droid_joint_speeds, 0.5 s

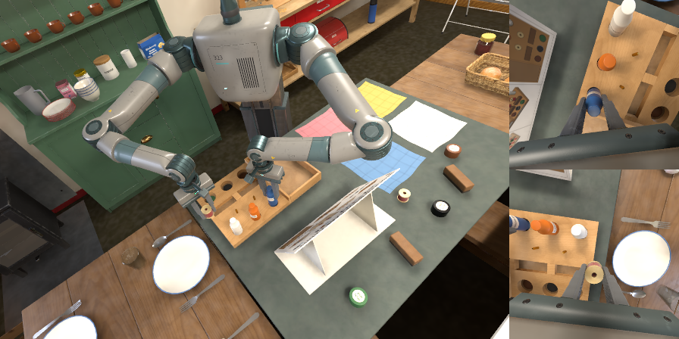R joints 80 28 -96 107 -102 83 -149, 553 -91 129, 0 0 -100, 76 -66 0, 38. L joints 73 35 -99 128 68 -84 81, 426 127 89, 0 0 -100, -24 -97 0, 37. Torso joints 793. Base. Camera 1026 367 985, -60 -28 -75, -21 96 -19

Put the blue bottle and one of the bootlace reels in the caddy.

[0.00, 0.00, 0.00, 0.00, 0.00, 0.00, 0.00, 0.73, -0.07, 0.00, -0.03, -0.05, -0.08, 0.04, -0.03, 0.74, 0.000, 0.000, 0.000, 0.000]
